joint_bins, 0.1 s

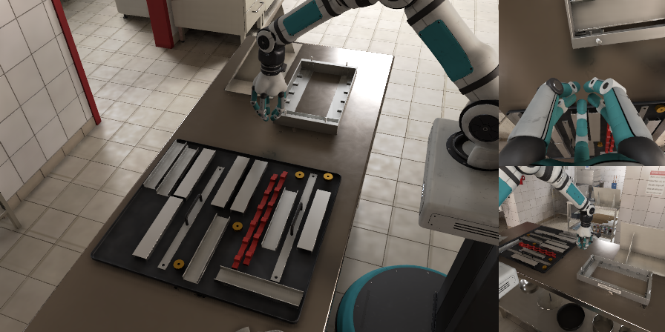R joints 17 41 89 6 50 -141, 637 -152 90, 2 8 -100, -50 87 6, 21, tips 0 -18 147, 18 -6 147, 10 15 147, -11 15 147, -17 -6 147. Torso joints 742. Base. Camera 274 905 933, 28 -67 -69, -94 -35 -4

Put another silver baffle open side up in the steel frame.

120 132 121 127 130 140 33 128 128 128 128 128 128 128 128 128 128 128 128 128 128 128 128 128 128 128
